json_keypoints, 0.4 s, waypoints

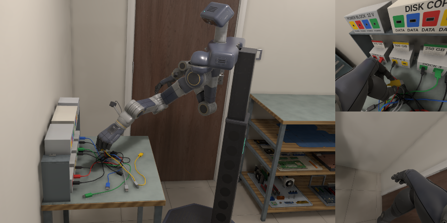R 390 -279 134, 0 0 -100, 100 0 0, 96, tips 15 -12 123, 21 106 124, 4 106 125, -13 107 122, -28 104 102. L 432 514 99, 34 -13 -93, -34 -94 0, 4, tips 14 -33 124, 16 -58 126, 7 -46 62, -10 -43 56, -22 -42 51. Base. Camera -224 1760 834, 26 -90 -36, -95 -30 8
{"right": {"points": [389.9, -279.1, 253.5, 332.0, -279.0, 133.5, 448.0, -278.9, 133.6], "thumb": [14.9, -12.0, 123.1], "index": [21.1, 105.7, 124.2], "middle": [4.0, 106.3, 125.3], "ring": [-12.5, 106.7, 121.6], "little": [-28.2, 104.4, 102.2]}, "left": {"points": [391.0, 529.2, 211.2, 427.4, 502.5, 99.3, 435.8, 525.3, 99.2], "thumb": [13.7, -32.7, 124.4], "index": [15.7, -58.4, 125.9], "middle": [6.7, -45.5, 62.4], "ring": [-9.9, -43.1, 55.6], "little": [-21.8, -42.2, 50.7]}, "base": [0.0, 0.0, 0.000]}

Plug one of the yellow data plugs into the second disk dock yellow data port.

{"right": {"points": [389.8, -279.3, 253.5, 331.9, -279.0, 133.5, 447.9, -279.0, 133.6]}, "left": {"points": [396.1, 531.7, 184.0, 449.2, 518.4, 76.7, 450.5, 538.4, 76.7], "thumb": [17.7, -56.7, 115.4], "index": [20.0, -35.3, 115.8], "middle": [6.7, -45.0, 62.6], "ring": [-10.2, -42.4, 55.9], "little": [-21.4, -42.2, 50.6]}, "base": [0.1, 0.0, 0.000]}
